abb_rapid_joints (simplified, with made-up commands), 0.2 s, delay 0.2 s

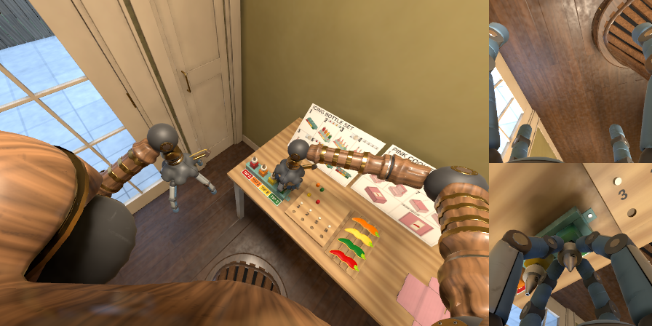R joints 33 71 -112 104 65 -75 -80, 569 -53 109, 0 0 -100, -93 36 1, 31, tips 0 -26 179, 24 0 180, 0 25 180, -26 0 180. L joints -82 -52 78 147 58 -115 136, 365 340 268, -1 0 -100, 0 -100 0, 195, tips 0 110 179, 110 0 179, 0 -110 179, -110 0 179. Torso joints 521. Base. Camera 104 22 934, 53 16 -83, 29 -96 0
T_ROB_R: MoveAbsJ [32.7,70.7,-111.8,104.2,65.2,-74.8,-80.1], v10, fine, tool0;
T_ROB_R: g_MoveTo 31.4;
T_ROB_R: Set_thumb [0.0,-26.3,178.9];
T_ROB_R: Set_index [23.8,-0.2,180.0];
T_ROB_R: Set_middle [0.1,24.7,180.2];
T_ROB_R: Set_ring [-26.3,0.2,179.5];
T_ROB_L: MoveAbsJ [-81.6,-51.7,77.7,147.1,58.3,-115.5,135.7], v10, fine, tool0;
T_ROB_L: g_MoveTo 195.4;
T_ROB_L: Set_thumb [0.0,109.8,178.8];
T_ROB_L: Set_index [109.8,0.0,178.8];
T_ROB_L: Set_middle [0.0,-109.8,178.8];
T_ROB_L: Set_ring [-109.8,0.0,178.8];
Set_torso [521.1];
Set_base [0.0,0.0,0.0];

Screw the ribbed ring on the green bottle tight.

T_ROB_R: MoveAbsJ [34.6,66.0,-108.7,104.3,61.4,-79.1,-49.3], v100, fine, tool0;
T_ROB_R: g_MoveTo 13.7;
T_ROB_R: Set_thumb [0.0,-16.9,175.5];
T_ROB_R: Set_index [12.8,0.1,173.3];
T_ROB_R: Set_middle [-0.3,12.7,173.4];
T_ROB_R: Set_ring [-14.7,-0.5,173.6];
T_ROB_L: MoveAbsJ [-81.6,-51.7,77.6,147.1,58.2,-115.4,135.7], v10, fine, tool0;
Set_base [-0.2,0.0,0.0];
